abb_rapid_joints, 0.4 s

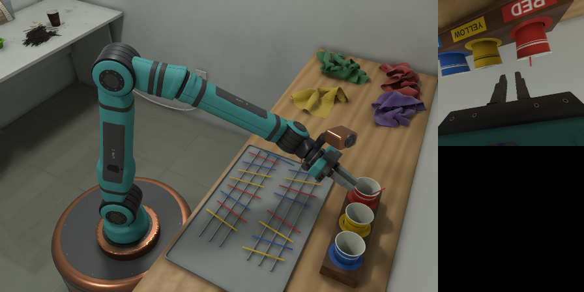R joints -47 4 113 -98 30 111, 670 498 140, 91 25 -33, -27 96 0, 19. Camera 1030 -277 977, -59 46 -67, 61 79 0
MoveAbsJ [-47.4,4.4,113.0,-98.2,30.4,111.1], vmax, fine, tool0;
g_MoveTo 18.6;

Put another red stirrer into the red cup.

MoveAbsJ [-43.2,1.6,110.2,-47.5,31.5,63.2], vmax, fine, tool0;
